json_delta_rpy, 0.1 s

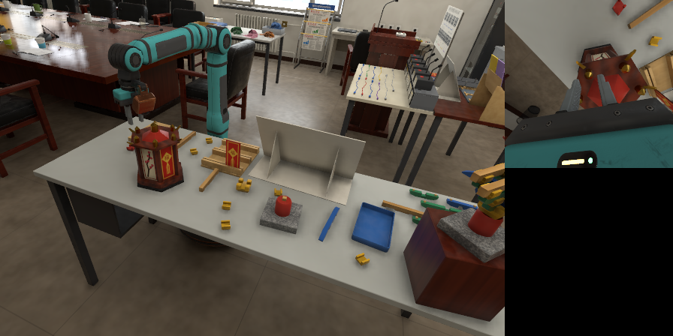R 564 -228 1027, 0 0 -100, -77 64 0, 32. Camera 1557 223 1518, -83 0 -56, -5 100 7

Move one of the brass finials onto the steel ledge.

{"arm": {"position": {"x": 0.1, "y": 0.0, "z": -5.6}}}
